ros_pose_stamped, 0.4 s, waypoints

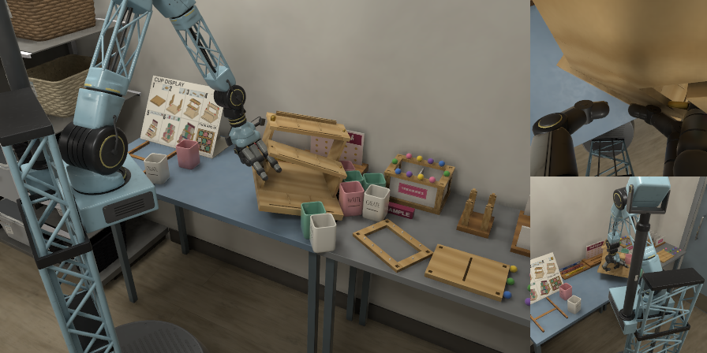R 587 65 148, 19 -14 -97, 5 -99 15, 28, tips 0 -26 158, 30 121 160, 0 25 160, -30 124 157. Base. Camera -137 -1249 1020, 43 74 -52, 85 -52 -3
pose: {position: {x: 0.5870, y: 0.0647, z: 0.1481}, orientation: {x: 0.992, y: 0.032, z: 0.094, w: 0.073}}
gripper: {position: 0.0282}
thumb: {thumb_x: 0.0000, thumb_y: -0.0265, thumb_z: 0.1580}
index: {index_x: 0.0303, index_y: 0.1212, index_z: 0.1600}
middle: {middle_x: 0.0000, middle_y: 0.0250, middle_z: 0.1603}
ring: {ring_x: -0.0303, ring_y: 0.1243, ring_z: 0.1570}
base: {forward: 0.0000, left: 0.0000, turn_left: 0.000}

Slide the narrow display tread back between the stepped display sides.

pose: {position: {x: 0.5877, y: 0.0668, z: 0.1447}, orientation: {x: 0.992, y: 0.042, z: 0.090, w: 0.079}}
gripper: {position: 0.0284}
index: {index_x: 0.0303, index_y: 0.1252, index_z: 0.1541}
middle: {middle_x: 0.0000, middle_y: 0.0247, middle_z: 0.1602}
ring: {ring_x: -0.0303, ring_y: 0.1246, ring_z: 0.1567}
